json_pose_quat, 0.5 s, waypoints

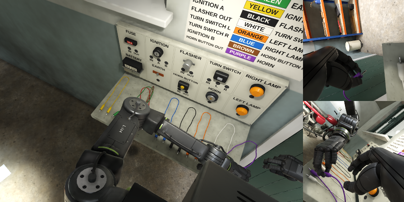R 433 -200 169, 13 48 -87, 0 87 49, 21, tips 13 23 105, 20 56 106, 5 56 105, -8 34 56, -18 33 50. L 404 -134 88, 65 -29 -70, 50 86 11, 7, tips 12 -28 105, 21 -47 106, 5 -48 105, -8 -35 47, -18 -35 43. Base. Camera 86 69 868, 47 27 -84, 49 -87 -1
{"right": {"position": [0.433, -0.200, 0.169], "rotation": [0.064, 0.015, 0.966, 0.250], "gripper": 0.021, "thumb": [0.013, 0.023, 0.105], "index": [0.020, 0.056, 0.106], "middle": [0.005, 0.056, 0.105], "ring": [-0.008, 0.034, 0.056], "little": [-0.018, 0.033, 0.050]}, "left": {"position": [0.404, -0.134, 0.088], "rotation": [0.385, 0.260, 0.884, -0.051], "gripper": 0.007, "thumb": [0.012, -0.028, 0.105], "index": [0.021, -0.047, 0.106], "middle": [0.005, -0.048, 0.105], "ring": [-0.008, -0.035, 0.047], "little": [-0.018, -0.035, 0.043]}, "base": [0.000, 0.000, 0.000]}

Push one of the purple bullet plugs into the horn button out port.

{"right": {"position": [0.428, -0.181, 0.165], "rotation": [0.049, -0.038, 0.965, 0.255], "thumb": [0.013, 0.023, 0.104], "index": [0.020, 0.056, 0.105]}, "left": {"position": [0.422, -0.146, 0.110], "rotation": [0.542, 0.366, 0.753, -0.069], "gripper": 0.000, "thumb": [0.014, -0.043, 0.100], "index": [0.019, -0.040, 0.104], "middle": [0.005, -0.042, 0.103]}, "base": [0.000, 0.000, -0.001]}
